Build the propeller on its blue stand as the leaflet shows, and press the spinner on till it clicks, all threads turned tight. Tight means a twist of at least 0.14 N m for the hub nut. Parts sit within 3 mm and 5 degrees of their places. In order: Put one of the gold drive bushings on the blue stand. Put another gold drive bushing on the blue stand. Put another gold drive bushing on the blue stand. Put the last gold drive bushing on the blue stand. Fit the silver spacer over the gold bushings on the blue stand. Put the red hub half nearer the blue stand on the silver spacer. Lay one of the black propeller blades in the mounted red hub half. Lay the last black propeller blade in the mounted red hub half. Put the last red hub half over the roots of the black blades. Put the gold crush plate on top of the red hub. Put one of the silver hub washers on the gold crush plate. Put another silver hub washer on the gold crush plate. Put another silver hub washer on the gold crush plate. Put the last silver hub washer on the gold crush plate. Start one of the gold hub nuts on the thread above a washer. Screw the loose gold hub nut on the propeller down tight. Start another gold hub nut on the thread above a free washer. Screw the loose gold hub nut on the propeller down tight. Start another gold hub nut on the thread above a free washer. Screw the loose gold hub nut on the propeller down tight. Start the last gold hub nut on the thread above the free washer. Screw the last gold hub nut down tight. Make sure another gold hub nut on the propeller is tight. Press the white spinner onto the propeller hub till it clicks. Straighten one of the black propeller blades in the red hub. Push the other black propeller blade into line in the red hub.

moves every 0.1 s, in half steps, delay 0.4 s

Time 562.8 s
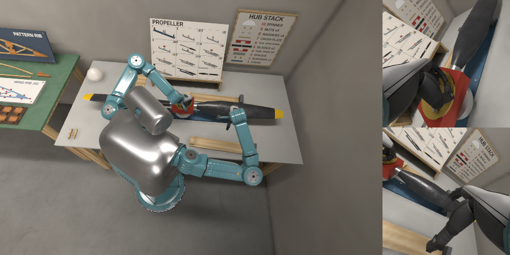C562 R565726387500600500533500594096t515478618i521615618m504617620e577713303 L503757431499600500431500428001t518465606i520443607m507456566e428684452

L501500498498568499500
L501500498499566498500e496524507
L501500498501566498500
L503500497500568500500
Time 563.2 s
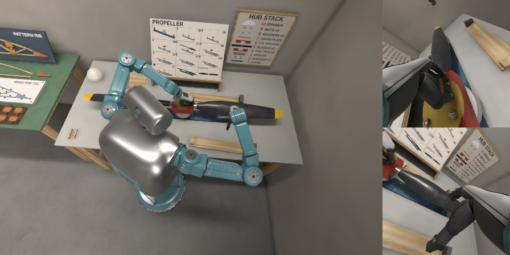C562 R565726387500600500533500594096t515478618i521615618m504617620e577712303 L503757431499600501401499486001t517465606i520443607m507456564e416684456

L501500496501580502500
L501500496501594502500e553554495
L501500496500606500500
L500500494500614500500e593530470
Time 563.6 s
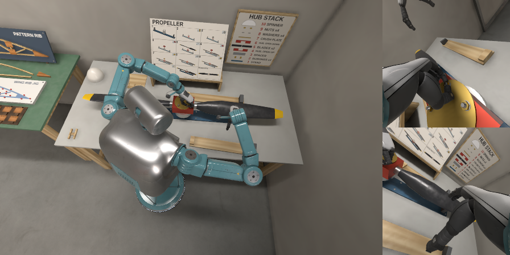C562 R565726387500600500533500594096t515478618i521615618m504617620e577713303 L504757431500600501408500540001t517465606i520443607m507455562e415690457

L498500494500620500500
L498500494502620501500
L498500494502606501500e594498444
L497500497502584501500
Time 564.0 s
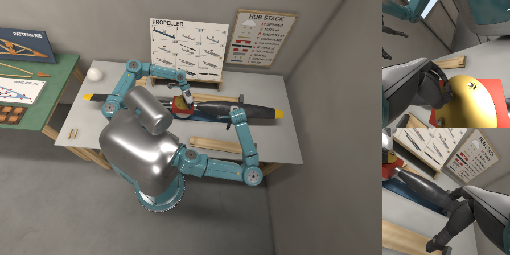C562 R565726387500600500533500594096t515478618i521615618m504617620e577713303 L504757431500600500453500588001t518466606i520443607m507455562e425702457

L497500497502554501500
L498500499502524501500
L498500499
hold
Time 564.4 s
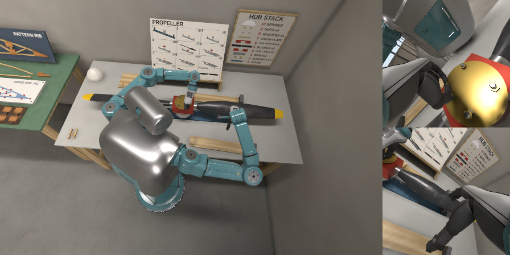C562 R566726387500600500533500594096t515478618i521615618m504617620e577713303 L504757430501600499534501594001t518466606i520443607m507455562e446705447

hold
Lt501496498i500503498
L499500498504496501500t499500500i500501500
L499500498504492501500t500501500i500499500
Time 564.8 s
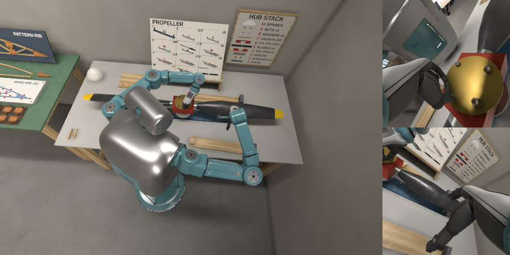C562 R565726387500600500533500594096t515478618i521615618m504617620e577713303 L504757430501600498556501583002t518466606i520444607m507455562e451705443

L498500499502490501500t500502500i500498500
L498500501502486501500t500502499
L498500501502476501500t500503500i500497500
L501502502502454501500e463496524
L501502502500432500500t500502500
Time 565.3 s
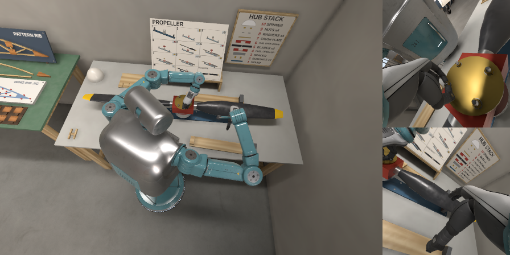C562 R565726387500600500533500594096t515478618i521615618m504617620e577713303 L504757429501600499554500584003t518467607i519443608m507455562e451705443

L499500504500410500500t500501499e420496547
L499500504500390500500t500499500i500498500m500501504
L499500504502382499500t500498500i499498500e394480544
L499498504500382500500m500501507
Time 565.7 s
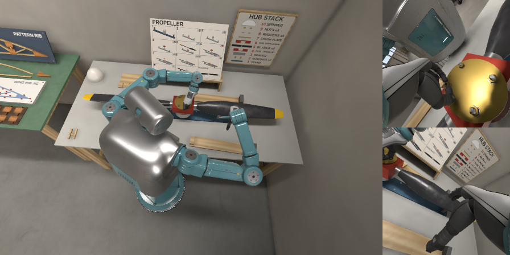C562 R565726387500600500533500594096t515478618i521615618m504617620e577713303 L504757429500600500536500593008t518470607i519440607m507455562e447705446

L501498502499396498500i499499500m500500506e420452518
L501498502499410496500m500500506e445430504
L499498502499418498500
L498500501499430498500t499500500
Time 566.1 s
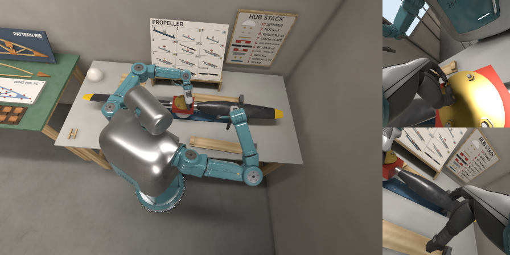C562 R565726387500600500533500594096t515478618i521615618m504617620e577712303 L504757430500600501462499592008t518470606i519438608m507456565e428703456

L498500501499440498500m500500501
L498500501498442501500m500500501e512442478
L498500499499442502500e505486494
L499500498500432500500e502534512
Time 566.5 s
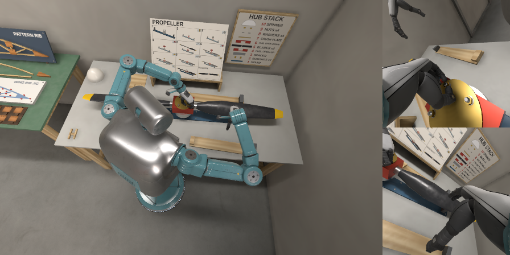C562 R565726387500600500533500594096t515478618i521615618m504617620e577713303 L504757431500600501411499545008t518469606i518437608m507456572e416689457

Re500502500 L499500504501418498500e513552515
L501498504501408498500
L500498500500396500500
L499500498500384500500e593494468
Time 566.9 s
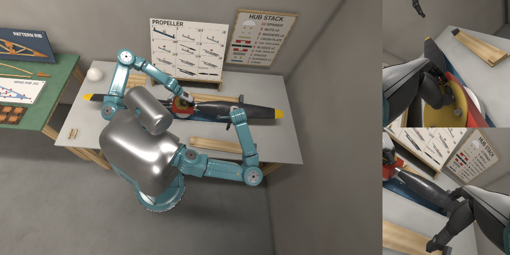C562 R565726387500600500533500594096t515478618i521615618m504617620e577713303 L503757430499600500400499504008t517469606i518437608m507456574e417679454

L498500499502380499500
L498498499502380501500e602506450
L498500499501380502500e594502444
L499500496501388502500
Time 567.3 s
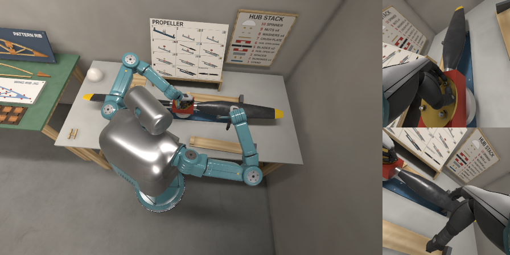C562 R565726387500600500533500594096t515478618i521615618m504617620e577713303 L503757431499600500420499440008t517469606i518437608m507456574e424686454

L499500496501410502500
L499502496501438502500
L499500498501468502500
hold
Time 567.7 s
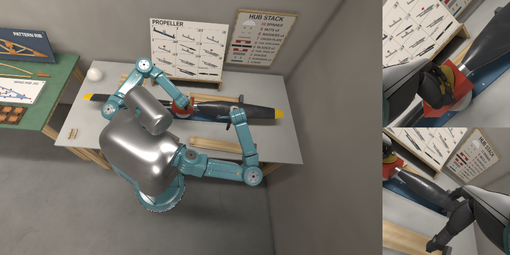C562 R565726387500600500533500594096t515478618i521615618m504617620e577713303 L502757431500600499496499400008t517469606i518437608m507456574e444686445

hold
hold
L500502500t500496500i500504500
L500502500499502498500t500495500i500505500
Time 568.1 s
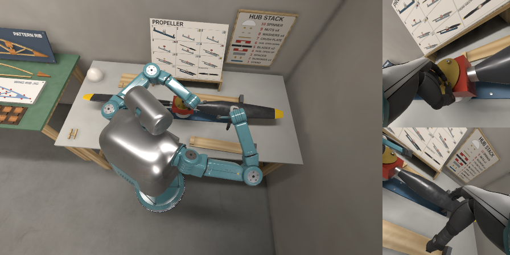C562 R565726387500600500533500594096t515478618i521615618m504617620e577713303 L502757430500600500543500410008t517469606i518437608m507456574e452690440

L500500500499504498500e496492501
L501500502500504500500t500499500i500505500e499492498
L501500502500506500500t500501499i500502499e501488496
L500500500500510500500t501497497i501504497m500500498e496486499
L500500500498516501500t501492495i501507495m500500497e492486502
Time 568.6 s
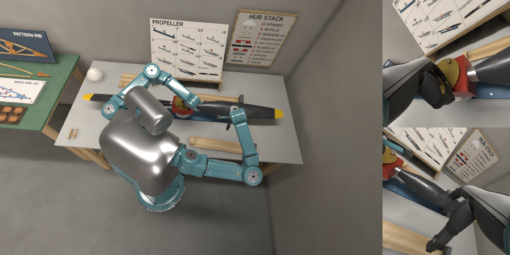C562 R565726387500600500533500594096t515478618i521615618m504617620e577713303 L502757430500600500543500410005t517468606i518439608m507456574e452690440

L500500500498524501500t501492496m500500497
L501498502500544500500t501492497i502508497m500500497
L501498502500566500500m500500497
L503500503500590500500m500500497
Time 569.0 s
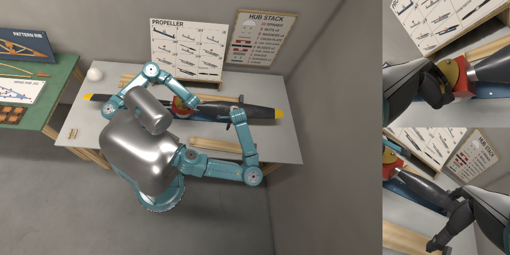C562 R565726387500600500533500594096t515478618i521615618m504617620e577713303 L502757430500600500538500408003t517467606i518442608m507456573e452687439

L503500503500608500500t501491496i501509496m500500497
L502500501499616498500m500500497
L504500501498618499500
L504500499498618501500m500500497e407506537
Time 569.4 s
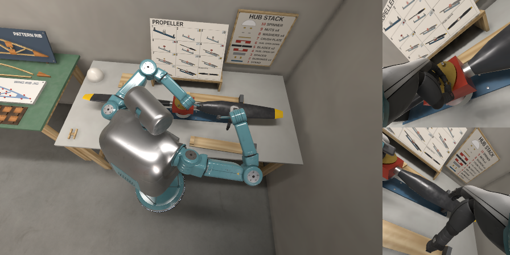C562 R565726387500600500533500594096t515478618i521615618m504617620e577713303 L502757430500600499514499401001t518465606i519442607m507456570e447685443

L504500499500614500500
L503500497500596500500
L501502498500578500500m500499499e469498507
L501502498500570500500
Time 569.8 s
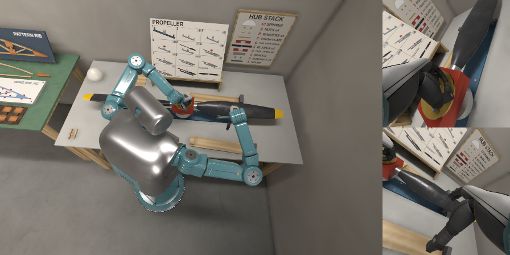C562 R565726387500600500533500594096t515478618i521615618m504617620e577713303 L503757431499600500430499428001t517465606i519443608m507456566e428685453

L503500497500568500500
L503500497499568498500
L503500497499568498500
L501500498500568500500
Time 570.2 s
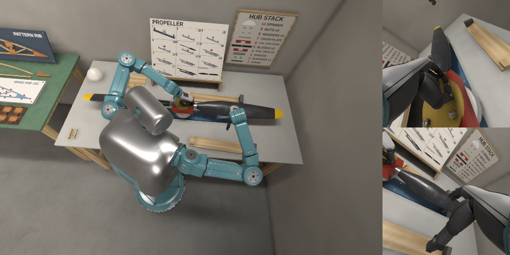C562 R565726387500600500533500594096t515478618i521615618m504617620e577713303 L503757431499600501401499486001t517465606i519443608m507456563e416685456

L501500496501580502500e536554502
L501502496501594502500
L501502496501606502500
L498502494501614502500e595528469
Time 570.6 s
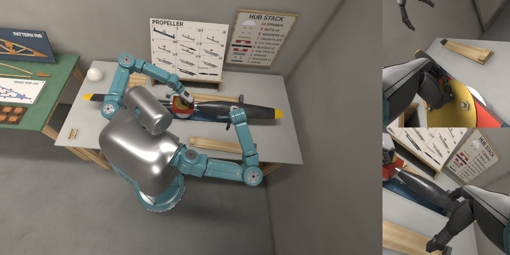C562 R565726387500600500533500594096t515478618i521615618m504617620e577712303 L504757431500600501406500535001t517466606i519443608m507455563e415692458

L498502494500618500500
L498502494501620502500e610506444
L496500495502608501500
L497500497502584501500
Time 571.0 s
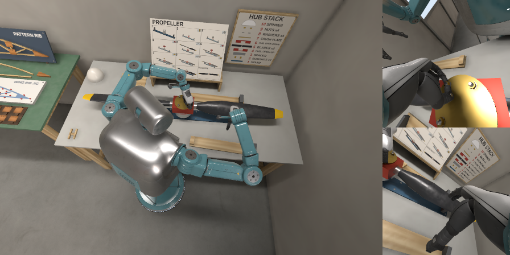C562 R565726387500600500533500594096t515478618i521615618m504617620e577713303 L504757431500600501453500588001t517466606i519443608m507455563e425703457

L498500499502554501500
L498500499503524503500
hold
L498500499502502501500
